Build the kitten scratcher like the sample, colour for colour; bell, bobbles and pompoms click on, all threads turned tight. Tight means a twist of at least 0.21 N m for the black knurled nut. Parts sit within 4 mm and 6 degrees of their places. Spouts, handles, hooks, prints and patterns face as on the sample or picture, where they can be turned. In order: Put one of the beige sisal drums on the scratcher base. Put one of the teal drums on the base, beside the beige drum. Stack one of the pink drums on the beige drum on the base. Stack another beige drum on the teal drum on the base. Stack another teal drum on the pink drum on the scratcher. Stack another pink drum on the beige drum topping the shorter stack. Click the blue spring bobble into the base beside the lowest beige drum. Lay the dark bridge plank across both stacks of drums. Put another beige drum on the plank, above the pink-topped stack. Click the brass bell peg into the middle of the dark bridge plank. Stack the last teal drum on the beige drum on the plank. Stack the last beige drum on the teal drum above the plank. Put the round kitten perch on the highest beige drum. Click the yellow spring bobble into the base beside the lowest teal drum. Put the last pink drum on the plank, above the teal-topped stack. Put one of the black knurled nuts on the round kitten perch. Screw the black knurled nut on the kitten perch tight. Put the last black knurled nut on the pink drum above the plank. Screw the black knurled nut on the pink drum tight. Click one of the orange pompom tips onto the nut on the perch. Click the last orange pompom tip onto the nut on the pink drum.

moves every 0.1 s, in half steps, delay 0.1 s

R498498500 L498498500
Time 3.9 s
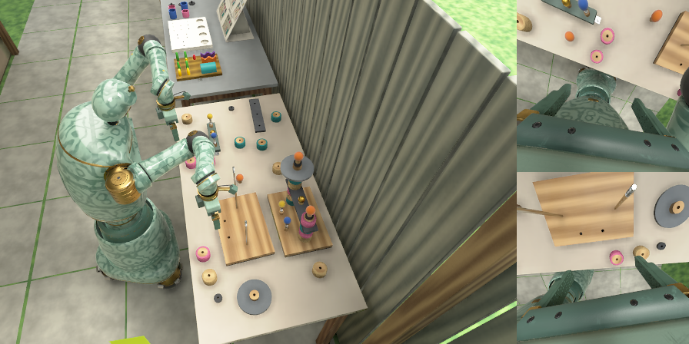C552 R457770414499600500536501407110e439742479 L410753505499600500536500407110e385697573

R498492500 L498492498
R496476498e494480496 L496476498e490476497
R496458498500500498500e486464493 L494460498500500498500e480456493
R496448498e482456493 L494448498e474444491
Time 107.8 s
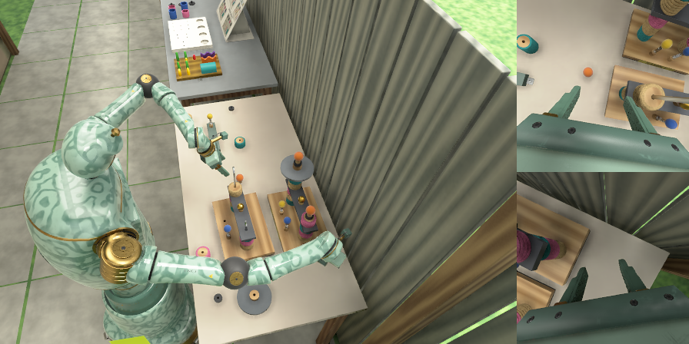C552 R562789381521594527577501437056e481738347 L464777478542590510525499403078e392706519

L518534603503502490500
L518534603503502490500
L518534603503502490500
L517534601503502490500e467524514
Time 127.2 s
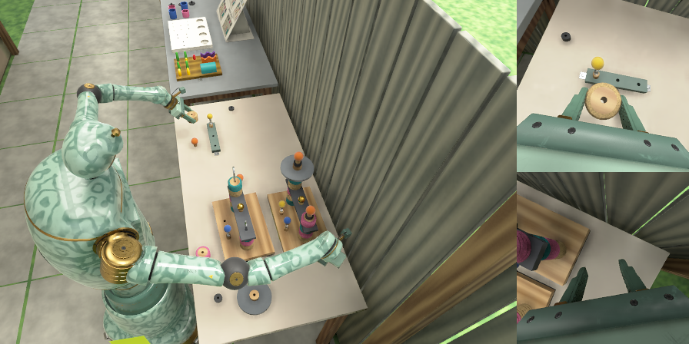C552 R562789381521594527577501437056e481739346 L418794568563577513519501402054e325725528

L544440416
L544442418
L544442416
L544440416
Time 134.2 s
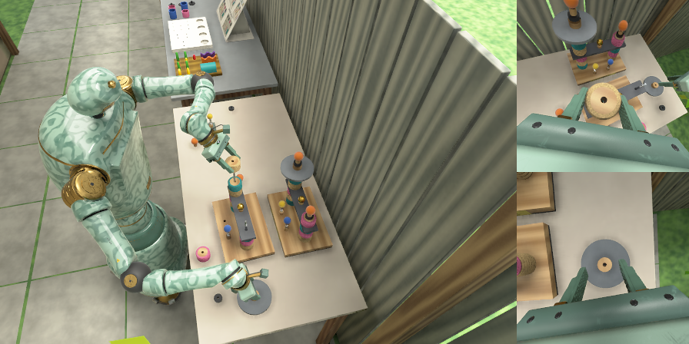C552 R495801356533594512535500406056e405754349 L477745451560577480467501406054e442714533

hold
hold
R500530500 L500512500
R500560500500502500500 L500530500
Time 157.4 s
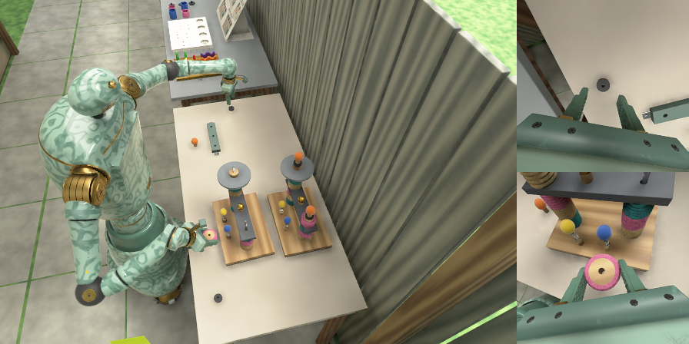C552 R455797406550577541565499424055e367768344 L459808618500600500468500405052e392742594

R558408497
R564412501
R568414500
R570416502
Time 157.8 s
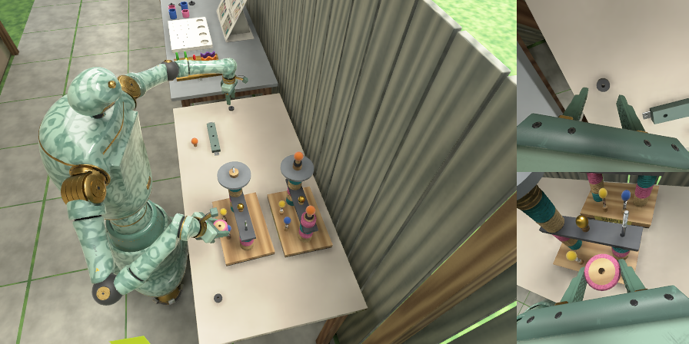C552 R467778406549577541565499424055e383761342 L459808618500600500468500405052e392741594

R572418504
R579424508e588476535
R579436512e582478542
R557466511e554490533
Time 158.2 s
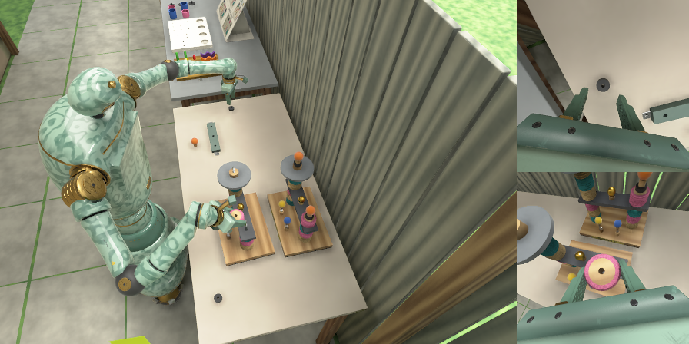C552 R483762407549576542565500424055e401755347 L459808618500600500468500405052e392742594

R526496505
R506508500
hold
R500502500
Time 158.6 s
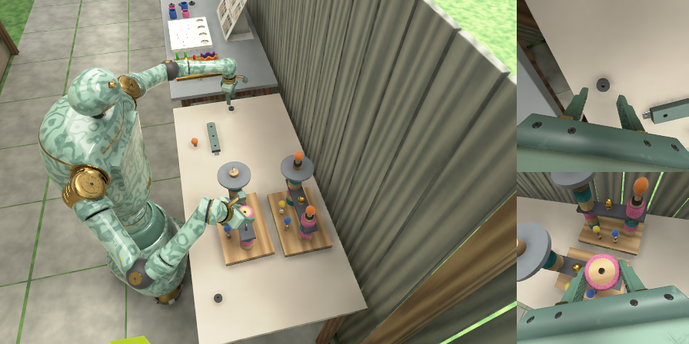C552 R489760408550576542565500424055e409754352 L459808618500600500468500405052e392742594

hold
hold
hold
R498514498
R500528498
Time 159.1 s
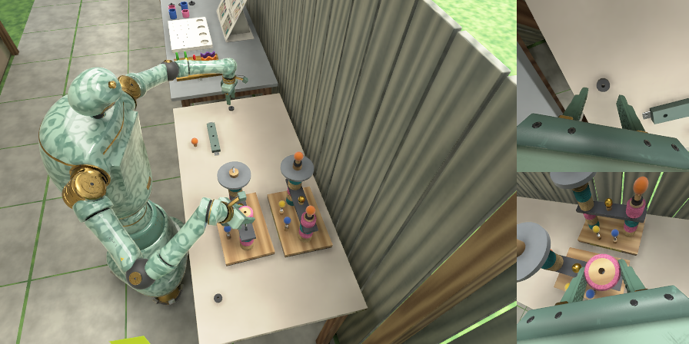C552 R489760408550576542565500424055e408755352 L459808618500600500468500405052e392742594

R500532498
R498526500
R498516500
R500510500
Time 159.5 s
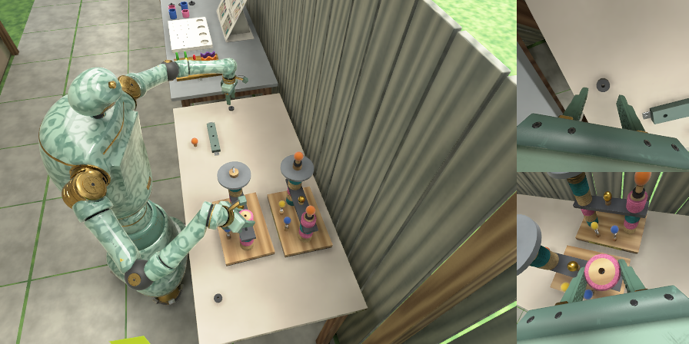C552 R489767408550576542565500424055e406758353 L459808618500600500468500405052e392742594

hold
hold
R498498500
hold
R498500500 L498504500
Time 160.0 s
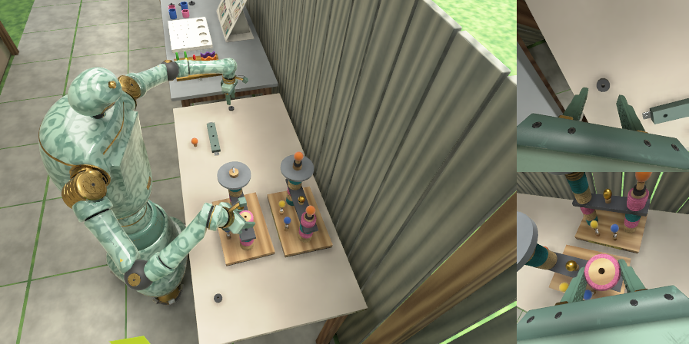C552 R489768408550576542565500424055e406758353 L459808618500600500468500405052e392742594

R498508500 L498526500
R500520500 L498550500500502500500
R500540500 L498562498
R500556498 L498556498
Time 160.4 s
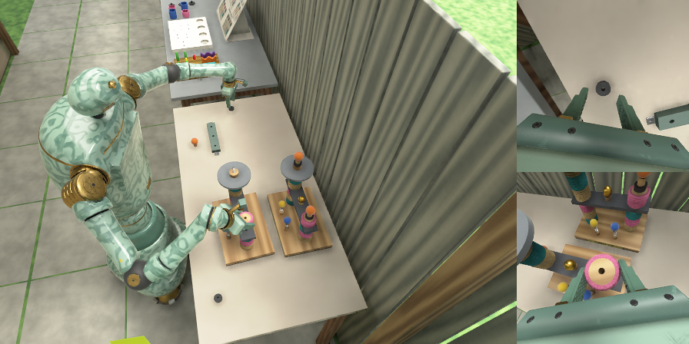C552 R489771408550576542565500424055e405759353 L459816618499600500467500406052e393744592

R498556498 L498540498
R498546500 L500524500500500500466
R498528500 L500510500
R498514500498500500519 L500502502
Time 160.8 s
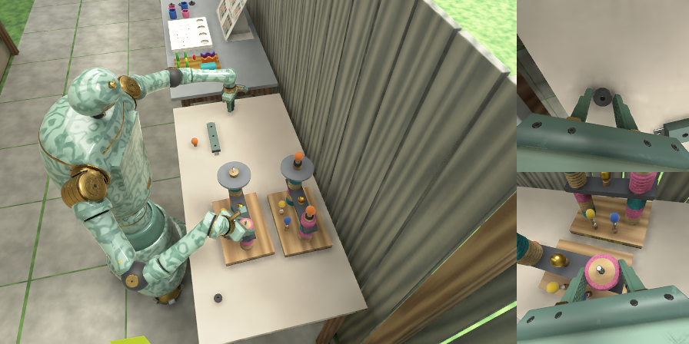C552 R489782408550576541565499424055e401764354 L459823618499600500467500406031e396748590

hold
hold
R500500500
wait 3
R492486494e494498496 L498478500
